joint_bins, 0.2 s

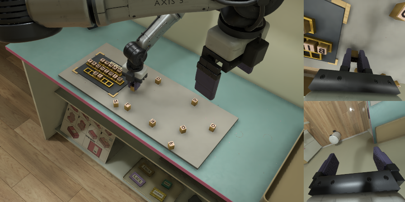R joints 113 4 -98 57 112 -97 53, 607 6 688, 0 0 -100, 0 100 0, 94. L joints 8 57 -100 112 -1 -54 24, 42 289 53, 0 0 -100, 95 32 0, 19. Torso joints 731. Base. Camera 825 -394 1082, -47 48 -74, 67 74 6

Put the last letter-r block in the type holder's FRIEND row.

128 128 128 128 128 128 128 255 135 136 119 147 126 118 122 0 128 128 128 128
